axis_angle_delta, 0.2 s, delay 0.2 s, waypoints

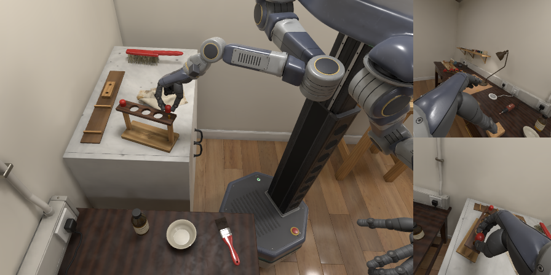R 469 -162 183, 24 19 -95, 76 -64 6, 14, tips 15 31 124, 24 60 125, 6 61 125, -10 42 56, -22 42 51. L 253 443 232, 71 -45 -54, -67 -66 -33, 96, tips 15 12 123, 21 -106 124, 4 -106 125, -13 -107 122, -28 -104 102. Base. Camera 657 467 779, -31 -58 -75, -90 43 4

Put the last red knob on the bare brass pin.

right position: 0.0 0.2 -1.0; rotation: 0.31 0.29 0.91 0.2; gripper: 0.0; thumb: 0.1 1.2 -0.3; index: -0.1 -0.6 -0.2; middle: 0.0 -0.6 -0.2; ring: 0.0 0.0 0.1; little: 0.0 0.0 0.0
left position: 0.1 -0.1 0.0; rotation: 0.95 -0.31 -0.06 0.1
base: 0.0 0.0 0.0
